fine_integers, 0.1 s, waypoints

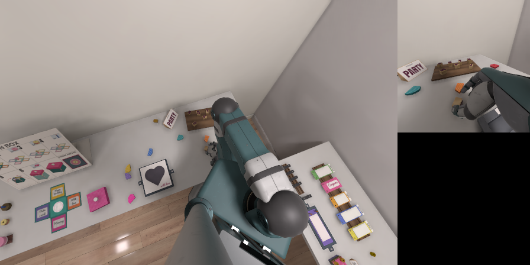R 241 279 53, -10 69 -72, 99 14 0, 22, tips 15 21 124, 15 72 126, 6 43 74. Base. Head 31 69. Camera -12 202 984, 31 18 -93, 51 -86 0
24101,27919,5255,-16278,-18694,-6620,2173,1533,2118,12403,1523,7231,12553,639,4350,7386,0,0,0,5335,11984

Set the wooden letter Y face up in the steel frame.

24384,28752,4086,-16339,-18568,-6476,2170,1539,2102,12403,1521,7218,12512,635,4361,7391,135,0,1,5302,11961
